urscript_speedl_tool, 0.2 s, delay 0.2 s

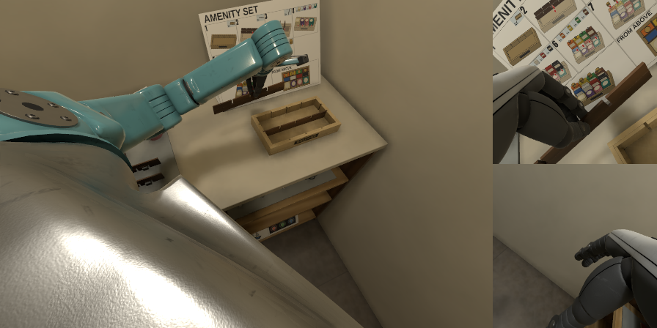R 305 738 -205, 0 100 -1, 93 0 36, 96, tips 15 -12 123, 21 106 124, 4 106 125. L 25 435 529, 1 100 -1, 40 -1 -92, 0, tips 16 -39 124, 23 -54 125, 7 -53 125. Base. Head 40 58. Camera 1419, 0 85 53, 100 0 0

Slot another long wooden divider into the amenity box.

speedl(in_tool([0.000, 0.000, 0.000, 0.00, 0.00, 0.00]), a=5) # right
rq_move(0) # right
set_thumb([0.000, 0.000, 0.000]) # right
set_index([0.000, 0.000, 0.000]) # right
set_middle([0.000, 0.000, 0.000]) # right
speedl(in_tool([0.214, 0.072, 0.056, 0.00, 0.00, 0.00]), a=5) # left
rq_move(255) # left
set_thumb([0.000, 0.000, 0.000]) # left
set_index([0.000, 0.000, 0.000]) # left
set_middle([0.000, 0.000, 0.000]) # left
set_base([0.000, 0.000, 0.00])
set_head([0.00, 0.00])
